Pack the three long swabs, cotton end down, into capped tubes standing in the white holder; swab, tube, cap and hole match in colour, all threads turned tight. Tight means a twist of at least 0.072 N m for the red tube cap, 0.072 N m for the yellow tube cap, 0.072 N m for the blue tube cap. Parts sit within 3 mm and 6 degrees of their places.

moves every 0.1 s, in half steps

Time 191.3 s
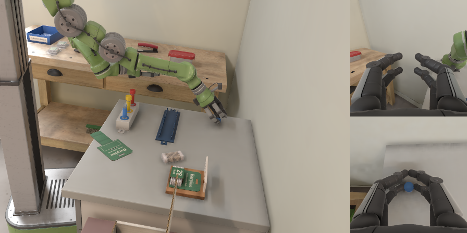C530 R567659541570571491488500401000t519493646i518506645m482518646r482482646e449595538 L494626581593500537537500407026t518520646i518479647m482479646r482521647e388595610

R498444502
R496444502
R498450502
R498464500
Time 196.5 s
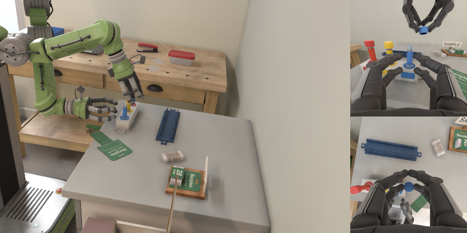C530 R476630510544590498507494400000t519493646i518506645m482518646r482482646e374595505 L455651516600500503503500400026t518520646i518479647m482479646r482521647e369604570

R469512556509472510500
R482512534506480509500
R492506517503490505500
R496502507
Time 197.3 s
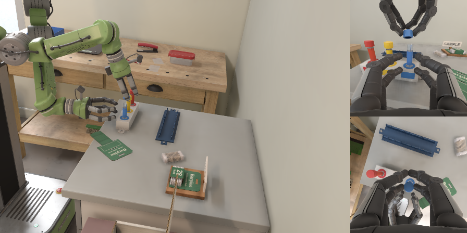C530 R472632519538592508523500403000t519493646i518506645m482518646r482482646e374594506 L455651516600500503503500400026t518520646i518479647m482479646r482521647e369604570

hold
hold
R498500501
hold
R498500499
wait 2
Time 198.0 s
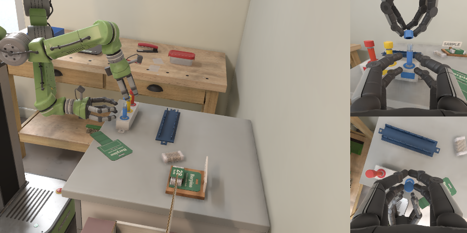C530 R472633518538592509523500403000t519493646i518506645m482518646r482482646e374594506 L455651516600500503503500400026t518520646i518479647m482479646r482521647e369604570

hold
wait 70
R499504502499500511500 L501500502
R501510502495502522500 L502500501
R502512501494502526500 L507500502
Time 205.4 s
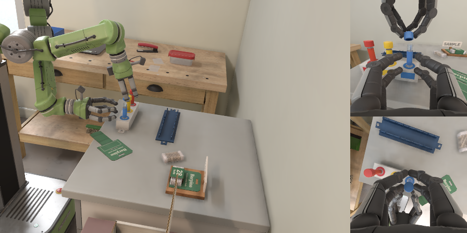C530 R472634518528596506522500402000t519493646i518506645m482518646r482482646e378592507 L455651516600500503503500400026t518520646i518479647m482479646r482521647e369604570

R502512501494500524500 L513500501
R501510502496500516500 L515498500
R498506501 L515498500
R496504499 L515498502
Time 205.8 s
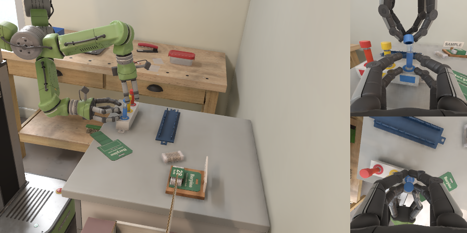C530 R472636518519598504522500402000t519493646i518506645m482518646r482482646e384588508 L459652516600500504504500400026t518520646i518479647m482479646r482521647e370604569

R494506500500500500500 L515498500
R494506502 L516498500
R496502501 L517500502
R494500500 L517500502
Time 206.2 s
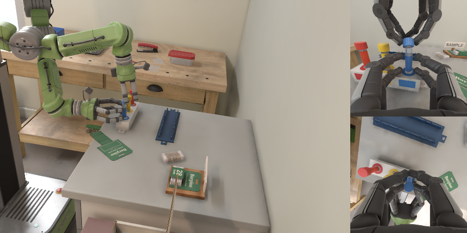C530 R471638518519598504522500402000t519493646i518506645m482518646r482482646e384589507 L463652516600500504504500400026t518520646i518479647m482479646r482521647e372603568

R492498500 L515500500
R490498501501500496500 L509500502
R490496501502500491500 L504498501
R489498499504500482500
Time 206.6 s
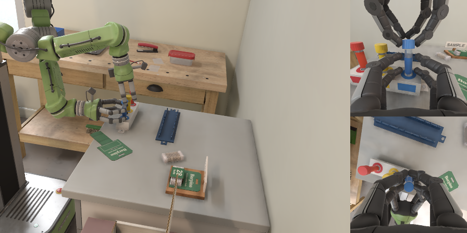C530 R470637518523597505522500402000t519493646i518506645m482518646r482482646e381591507 L465652516600500503503500400026t518520646i518479647m482479646r482521647e374603567

R489498499506500474500
R487498499506500467500
R488498501508500467500
R490500501506500469500
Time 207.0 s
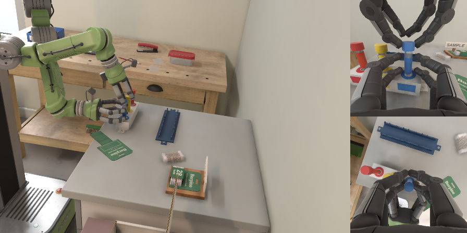C530 R469637518545589510522500402000t519493646i518506645m482518646r482482646e367598505 L465652516600500503503500400026t518520646i518479647m482479646r482521647e374603567

R492502500506500474500
R496500501504500484500
R498500501
hold
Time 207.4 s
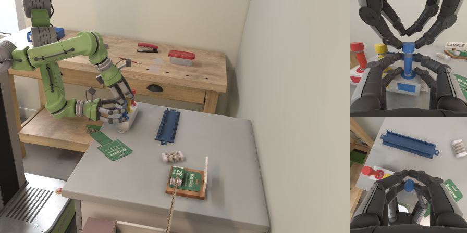C530 R468637517553584512522500402000t519493646i518506645m482518646r482482646e360602504 L465652516600500503503500400026t518520646i518479647m482479646r482521647e374603567

hold
hold
hold
hold
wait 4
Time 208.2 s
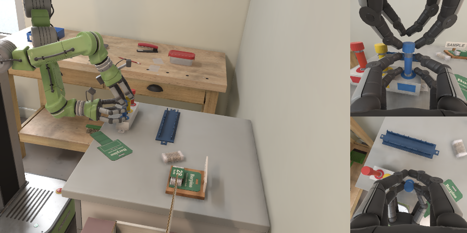C530 R468637517553584512522500402000t519493646i518506645m482518646r482482646e360602504 L465652516600500503503500400026t518520646i518479647m482479646r482521647e374603567

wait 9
R499500502 Lt500495500i500505500m500505500r500495500
R499504502 L497498503
R499504502 Lt500495500i500505500r500495500
R499506502 L499498502t500495500i500505500m500505500r500495500
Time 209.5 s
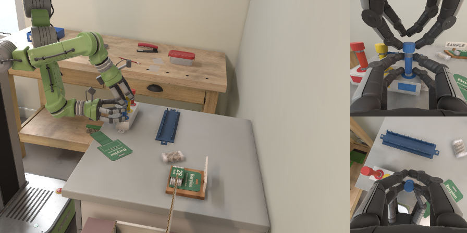C530 R469638517553584512522500402000t519493646i518506645m482518646r482482646e360602504 L465652516600500503503500400016t518516646i518483647m482483646r482516647e374603567

Lt500495500i500505500m500505500r500495500
R499504502500500500500 Lt501500500i500501500m500505500r500499500
Lt500497498i500505498m500504498r500495498
Lt500492496i500511495m500510495r500489495
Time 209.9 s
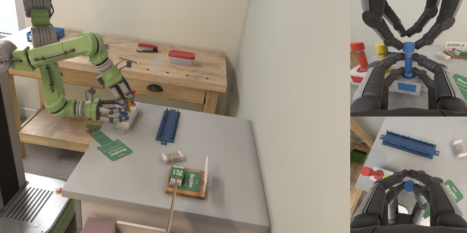C530 R469638517553584512522500402000t519493646i518506645m482518646r482483646e360602504 L465652516600500503503500400014t519515647i518485647m482485647r482515647e374603567

Lt500488495i500517493m500515493r500483493
R496504501 Lt500488495m500516493r500483492
Lr500483493
Li500516493r500484493
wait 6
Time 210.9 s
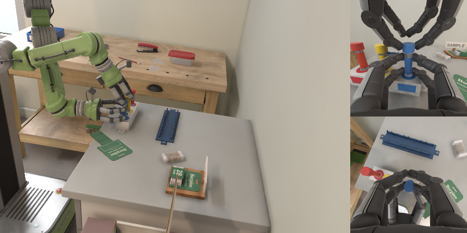C530 R469638517553584512522500402000t519493646i518506645m482518646r482482646e360602504 L465652516600500503503500400011t519513646i518486646m482486646r482513646e374603567

R499498502 L496500501
hold
hold
L496500501500502500500
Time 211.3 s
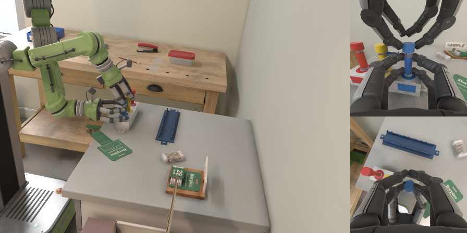C530 R469638518553584512522500402000t519493646i518506645m482518646r482483646e360602504 L465652516600500503503500400011t519513646i518486646m482486646r482513646e374603567

L496496501
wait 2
R498498501
hold
R499500502t500500499i500499500m500495499r500505499
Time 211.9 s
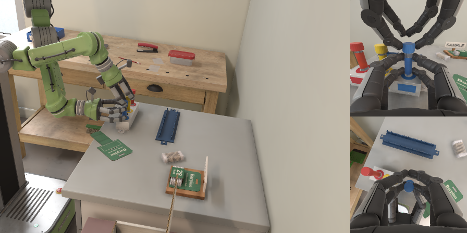C530 R469637517553584512522500402000t519493646i518506645m482518646r482482646e360602504 L465652516600500503503500400011t519513646i518486646m482486646r482513646e374603568

R496504501500502500500t500493501i500507501m500500499r500500499
R496506501t500485501i500515501m500505500r500495500
R496504501500502500500t500484501i500517501m500506500r500493500
R499502502500504500500m500507501r500493501
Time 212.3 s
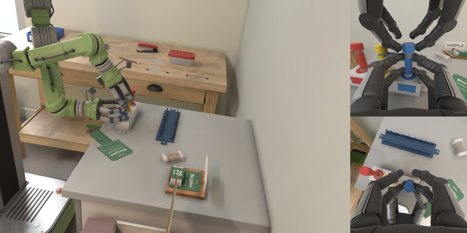C530 R469638517553584511521500402022t519480647i518518647m482521646r482479646e360602504 L465651516600500503503500400011t519513646i518486646m482486646r482513646e374603567

R499498502m500504501r500496501
R498498501499502498500m500501500r500499500
R498496501499502498500
R496496501501502502500
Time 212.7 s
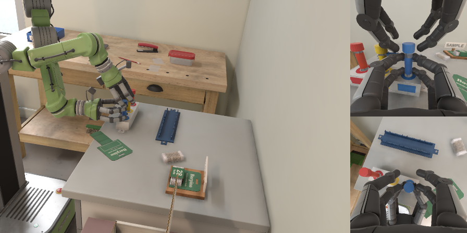C530 R469638517554584510519500402033t519475647i518524647m482524647r482475647e360602504 L465651516600500503503500400011t519513646i518486646m482486646r482513646e374603568

R496494501499502504500
R492494500494498518500
R487492499490496540500
R483494498487494561500
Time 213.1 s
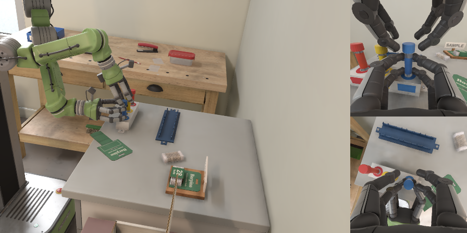C530 R467638517541591507520499402033t519475647i518524647m482524646r482476646e366598505 L465651516600500503503500400011t519513646i518486646m482486646r482513646e374603567

R481498497484492574500
R481500499485492570500
R485502500488494551500
R490504501493498529500
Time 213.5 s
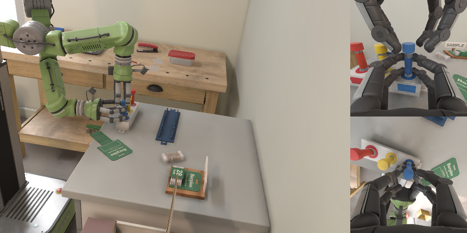C530 R463639516495600499525500403033t519475647i518524647m482524646r482476646e388583508 L465652516600500503503500400011t519513646i518486646m482486646r482513646e374603568

R492504500497500513500
R494502500
hold
R498500501
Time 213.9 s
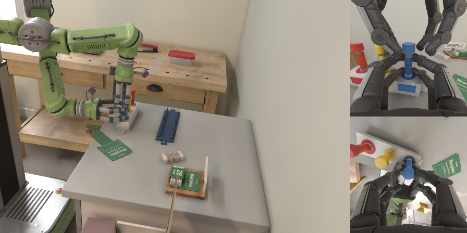C530 R461639516489599498525500403033t519475647i518524647m482524646r482476646e391581509 L465651516600500503503500400011t519513646i518486646m482486646r482513646e374603568

hold
hold
hold
hold
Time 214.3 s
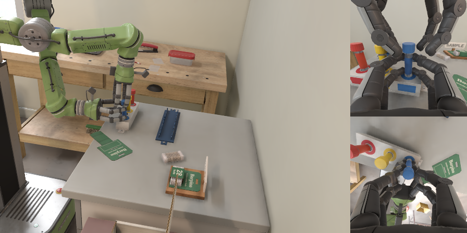C530 R462640516490599498525500403033t519475647i518524647m482524646r482476646e391581509 L465651516600500503503500400011t519513646i518486646m482486646r482513646e374603568

hold
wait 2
R499496502
hold
hold
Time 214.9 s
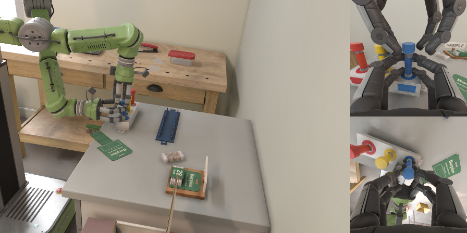C530 R462639516490599498525500403033t519475647i518524647m482524646r482476646e391581509 L465651516600500503503500400011t519513646i518486646m482486646r482513646e374603568

hold
R494500500t500502499i500497499m500498499r500502499
Rt500506498i500491497m500493498r500508498
Rt500505500i500495500m500496500r500504500 L496500501
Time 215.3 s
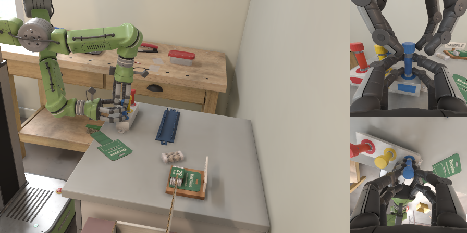C530 R461639515490599498525500403025t519479646i518519645m482521645r482480645e391581509 L465651516600500503503500400011t519513646i518486646m482486646r482513646e374603568

R496498501i500497501m500496501r500503501 L496502501
Rt500503501i500503501r500502501
Rt500504500m500497500r500504500
Rt500505500m500496500r500504500
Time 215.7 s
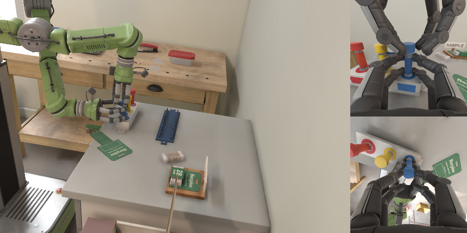C530 R461639516490599498525500403023t519482647i518521646m482518646r482483646e391581509 L465652516600500503503500400011t519513646i518486646m482486646r482513646e374603567

Rt500502499i500496499m500497499r500502499
Rt500505497i500489497m500492497r500507497
Rt500509496i500484495m500488495r500512495
hold
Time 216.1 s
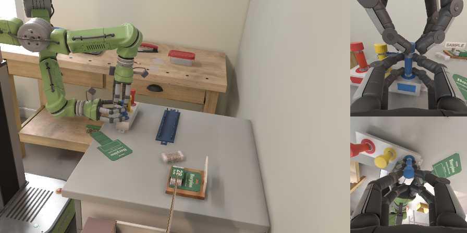C530 R461640515490599498525500403019t519483646i518518646m482508643r482492643e391581509 L465652516600500503503500400011t519513646i518486646m482486646r482513646e374603567

R499498502499504498500t500510497m500493498
R497498505499522498500i500486495m500496499r500504499
R496500507500546500500t500511496
R499500511500576500500i500485495
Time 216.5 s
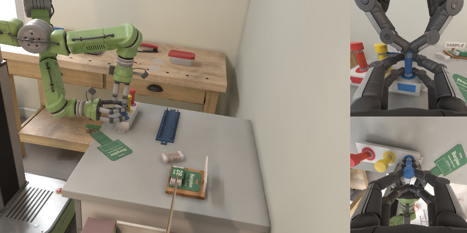C530 R461640517490599500501500400018t519484646i518518646m482506643r482493643e391582508 L465652516600500503503500400011t519513646i518486646m482486646r482513646e374603567

R502500514500598500500m500496498r500504498
R504500515502608499500i500484495m500495498r500505498
R505500513502610499500t500511496
R507500511500610500500
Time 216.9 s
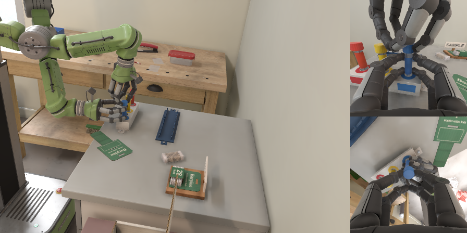C530 R463640520493599508430501429018t518484646i518518646m482506643r482494643e391587508 L465652516600500503503500400011t519513646i518486646m482486646r482513646e374603567

R509500510500610500500
R510500508500610500500
R512500505500610500500
R513500501500610500500
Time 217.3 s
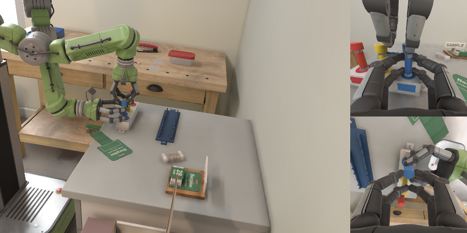C530 R466640521501599510400500502018t518484646i518518646m482506643r482494643e390593507 L465652516600500503503500400011t519513646i518486646m482486646r482513646e374603567

R512500499500610500500
R511500495500610500500 L494500502
R511500493499610498500
R508498492501610498500
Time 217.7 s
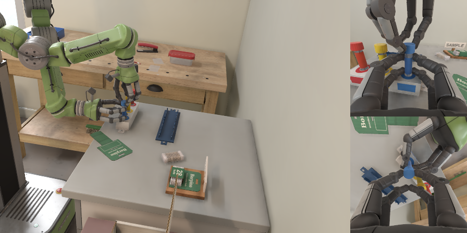C530 R469640519508599506433501574018t518484646i518518646m482506643r482494643e389597508 L465652516600500503503500400011t519513646i518486646m482486646r482513646e374603567

R505498488502610499500
R503500487500610500500
R501500487500610500500
R499498488500610500500
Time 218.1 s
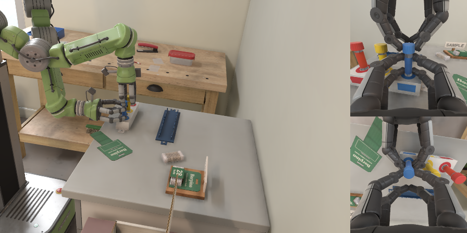C530 R470640516511599499508501600018t518484646i518518646m482506643r482494643e389599508 L465652516600500503503500400011t519513646i518486646m482486646r482513646e374603567

R495500487500610500500
R493500487499610498500
R489498488501610498500
R487498491502610499500
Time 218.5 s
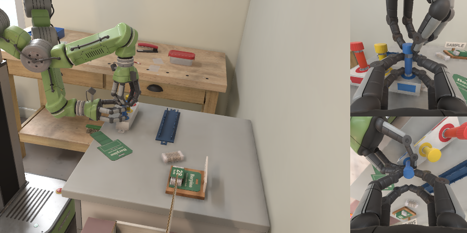C530 R468640513507599492578500563018t518484646i518518646m482506643r482494643e390600509 L465652516600500503503500400011t519513646i518486646m482486646r482513646e374603567

R486500493500610500500
R484500496500610500500 Lt499489496i501516494m501516494r501484494
R484498500500606500500 Li501516494m501516494r501484494
R486500502500588500500 Li501516493m501516493r501484493
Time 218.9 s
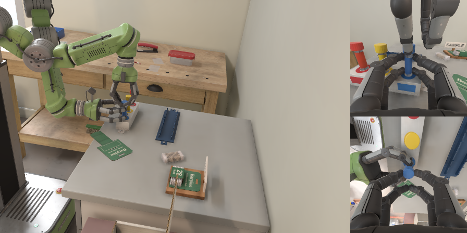C530 R465640512499599490599500490018t518484646i518518646m482506643r482494643e392599509 L465652516600500503503500400011t518513646i518486646m482486646r482514647e374603567

R490500503500564500500 Lt500489495i501516493m501516493r501484493
R494498502500534500500
R496498501 Li501516493m501516493r501484493
hold
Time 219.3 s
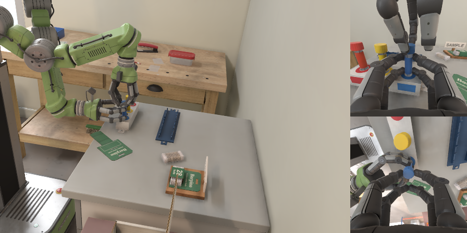C530 R464640512497599490595500468018t518483646i518517646m482506643r482494643e393599509 L465652516600500503503500400011t518513646i518486646m482486646r482514646e374603567

hold
R498498501500504500500t500506498i500492497m500498499r500502499
R496498501500506500500t500501500i500499500m500499500r500501500
R496498501500506500500t500499500i500501500m500501500r500499500
R496498501500506500500t500499500i500502500m500502500r500498500
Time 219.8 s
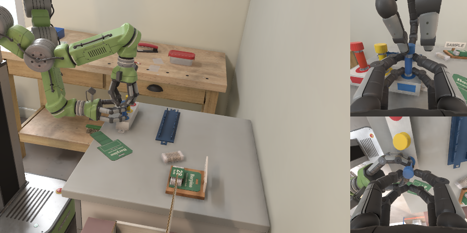C530 R464640512496599490594500465021t518482647i518518647m482507643r482493643e393599509 L465652516600500503503500400011t518513646i518486646m482486646r482514646e374603567

R496498501500508500500t500498500i500502500m500502500r500498500
R496498501499508498500t500498499i500503500m500503500r500497500
R498496501499506498500t500495499i500505500m500510502r500490502
Ri500503500m500512503r500488503
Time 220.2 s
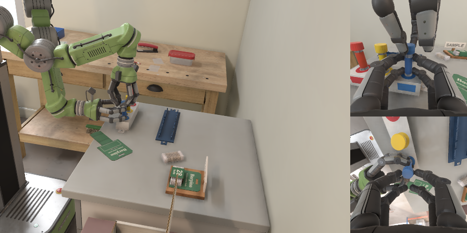C530 R464640512496599491592500461027t518479646i518521647m482511643r482489643e393599509 L465652516600500503503500400011t518513646i518486646m482486646r482514647e374603567

R500492500498480501500t500498500i500502500m500511503r500489503 Li501515494m501516493r501484493
R502488499498452501500m500507502r500493502
R506486500500420500500m500504501r500496501
R511488503501396502500
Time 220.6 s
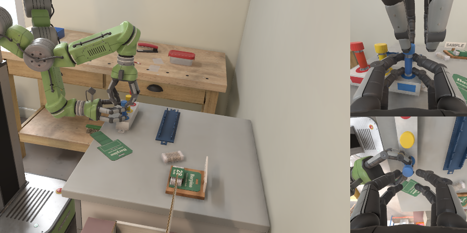C530 R465638512499599489600500493031t518476646i518523647m482522646r482478646e392599509 L465652516600500503503500400011t518513646i518486646m482486646r482514647e374603567

R514492505498386501500
R512496507500384500500m500501500
R511498510500384500500
R507500511498384501500
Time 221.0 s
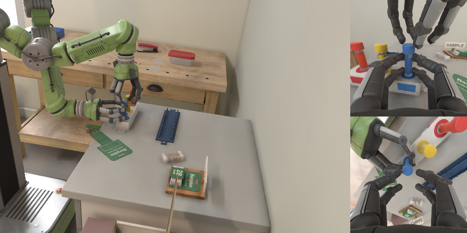C530 R468637513506599492578500562031t518476646i518523647m482523646r482477646e391599509 L465652516600500503503500400011t518513646i518486646m482486646r482514647e374603567

R505498513498384501500
R502498516500384500500
R500498516500384500500
R496498516500384500500
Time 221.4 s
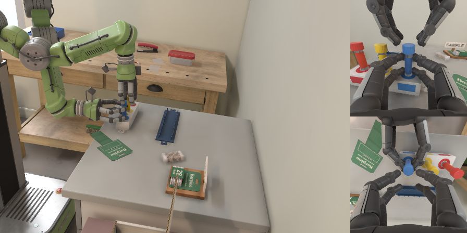C530 R470637516511599499504500600031t518476646i518523647m482523646r482477646e390598508 L465652516600500503503500400011t518513646i518486646m482486646r482514647e374603567

R492500517500382500500
R489500515500382500500e501480496
R487498512498384501500
R484498510498384501500
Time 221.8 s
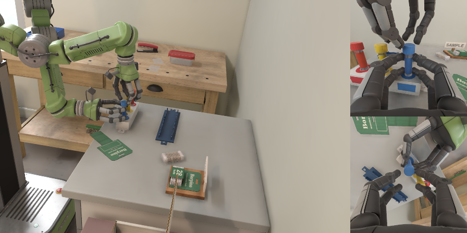C530 R468637520507599508420501559031t518476646i518523647m482523646r482477646e389594508 L465652516600500503503500400011t518513646i518486646m482486646r482514647e374603567

R482500509500384500500
R483500505500382500500
R484504500500382500500
R483508498500388500500
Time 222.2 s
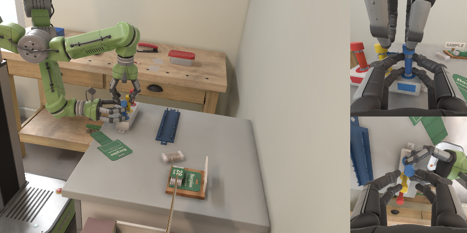C530 R465638521500599510401501488031t518476646i518523647m482523646r482477646e390590507 L465652516600500503503500400011t518513646i518486646m482486646r482514647e374603567

R484510496500410500500
R489508497498436501500
R493504498498464501500
R496500501500486500500
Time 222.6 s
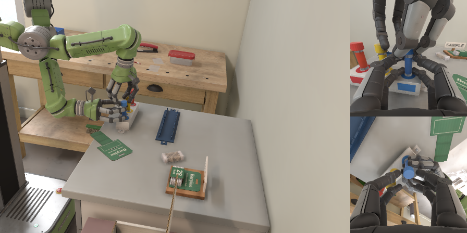C530 R463640520493599507426500433031t518476646i518523647m482523646r482477646e390588508 L465652516600500503503500400011t518513646i518486646m482486646r482514647e374603567

R498498501500496500500
hold
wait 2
Rt500501500i500498500m500498500r500502500
R496498501t500505499i500492498m500493498r500507498
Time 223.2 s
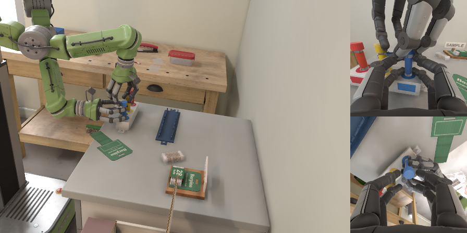C530 R463640520493599507427500432031t518477646i518523647m482523646r482477646e390587508 L465652516600500503503500400011t518513646i518486646m482486646r482514647e374603567

Rt500504500i500495500m500495500r500504500
Rt500504500i500496500m500496500r500504500
R497498503t500503501i500502501m500497501r500503501
Rt500504500m500496500
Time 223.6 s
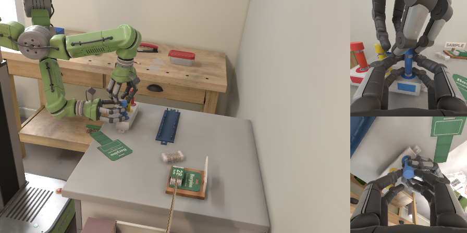C530 R462640520493599507427500432022t518481646i518519647m482517646r482483646e390588508 L465652516600500503503500400011t518513646i518486646m482486646r482514647e374603567

Rt500501500i500498500m500499500r500501500
R498500501t500504498i500491497m500494498r500506498
Rt500508496i500484494m500489495r500511495
R498500501500504500500t500511495i500483493m500486494r500514494
